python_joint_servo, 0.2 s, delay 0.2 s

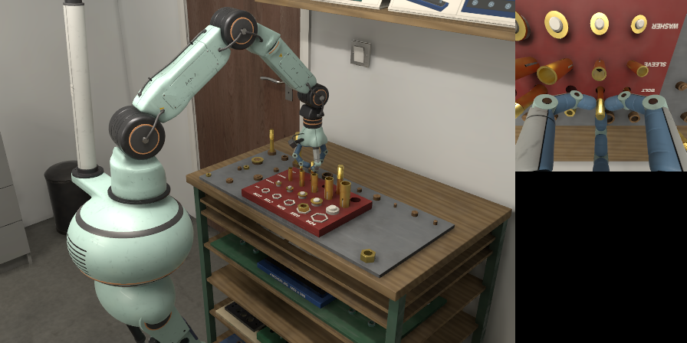R joints 11 42 91 1 42 -72, 539 -102 905, 1 0 -100, 50 87 0, 15, tips 0 -17 132, 12 8 132, -13 8 132. Torso joints 310. Base. Camera -628 -1214 1681, 58 69 -44, 76 -65 -3
arm.servo_j([0.184, 0.727, 1.590, 0.025, 0.729, -1.253])
arm.gripper.move(0.015)
arm.move_thumb(0.000, -0.017, 0.132)
arm.move_index(0.012, 0.008, 0.132)
arm.move_middle(-0.013, 0.008, 0.132)
torso.move(0.310)
base.move(0.000, 0.000, 0.000)

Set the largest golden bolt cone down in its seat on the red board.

arm.servo_j([0.184, 0.716, 1.591, 0.025, 0.738, -1.253])
arm.gripper.move(0.019)
arm.move_thumb(0.000, -0.018, 0.133)
arm.move_index(0.015, 0.009, 0.133)
arm.move_middle(-0.015, 0.009, 0.133)
